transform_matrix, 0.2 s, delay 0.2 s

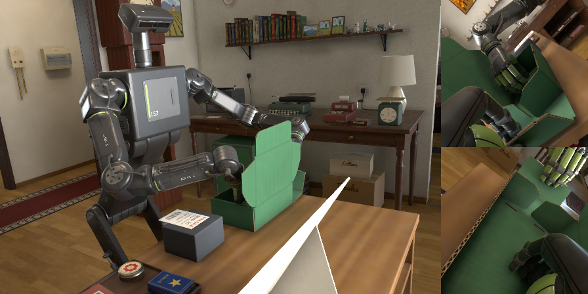R 480 -60 18, -1 0 -100, 6 100 0, 48, tips 16 15 125, 21 77 125, 4 78 125, -12 78 121, -28 80 110. L 468 200 58, 18 -41 -90, -3 91 -42, 0, tips 15 -37 124, 21 -50 125, 5 -52 124, -13 -51 122, -28 -50 110. Base. Camera 1059 -903 490, -60 76 -25, 79 60 -7
right matrix: -0.998 0.056 -0.006 0.480 0.056 0.998 0.001 -0.060 0.006 0.001 -1.000 0.018; gripper: 0.048; thumb: 0.016 0.015 0.125; index: 0.021 0.077 0.125; middle: 0.004 0.078 0.125; ring: -0.012 0.078 0.121; little: -0.028 0.080 0.110
left matrix: -0.983 -0.032 0.180 0.468 -0.104 0.908 -0.406 0.200 -0.151 -0.418 -0.896 0.058; gripper: 0.000; thumb: 0.015 -0.037 0.124; index: 0.021 -0.050 0.125; middle: 0.005 -0.052 0.124; ring: -0.013 -0.051 0.122; little: -0.028 -0.050 0.110
base: 0.000 0.000 0.000

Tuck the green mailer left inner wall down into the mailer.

right matrix: -0.998 0.054 -0.008 0.479 0.054 0.998 0.009 -0.061 0.008 0.009 -1.000 0.007; gripper: 0.044; thumb: 0.012 0.019 0.124; middle: 0.003 0.078 0.125; little: -0.027 0.080 0.109
left matrix: -0.984 -0.039 0.171 0.469 -0.062 0.989 -0.132 0.177 -0.164 -0.140 -0.976 0.084; thumb: 0.018 -0.058 0.116; index: 0.020 -0.041 0.122; middle: 0.005 -0.049 0.123; ring: -0.012 -0.045 0.120; little: -0.027 -0.048 0.109
base: 0.000 0.000 -0.001
